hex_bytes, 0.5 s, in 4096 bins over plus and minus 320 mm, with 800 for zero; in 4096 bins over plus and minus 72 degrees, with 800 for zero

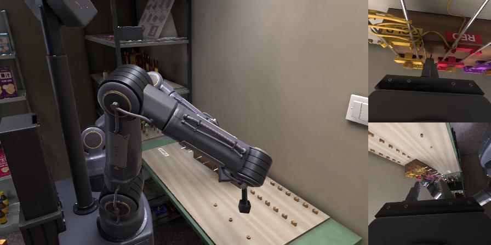R 139 440 659, -2 62 79, -100 1 -3, 50. L 214 594 1069, 54 75 38, -58 0 82, 0. Base. Camera 1522, -1 37 93, 100 2 0

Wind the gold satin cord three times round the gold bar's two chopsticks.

8008008008008008008C67AD7FF8527FA844802FFF800800800
